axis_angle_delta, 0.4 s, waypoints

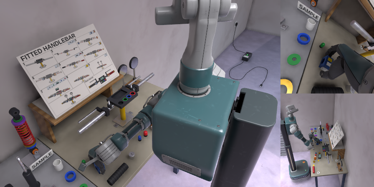R 425 18 33, 0 1 -100, 91 -42 0, 61, tips 15 9 124, 24 85 126, 6 85 125, -10 40 66, -21 39 60. Base. Camera -52 455 924, 38 -68 -62, -88 -46 -3

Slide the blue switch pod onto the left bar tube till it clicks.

position: 0.0 0.0 -0.4; rotation: -0.69 0.27 0.67 0.4; gripper: 5.9; thumb: 0.0 0.2 0.0; index: 0.0 -0.1 0.0; middle: 0.0 -0.1 0.0; ring: 0.0 0.0 0.0; little: 0.0 0.0 0.0
base: 0.0 0.0 0.0
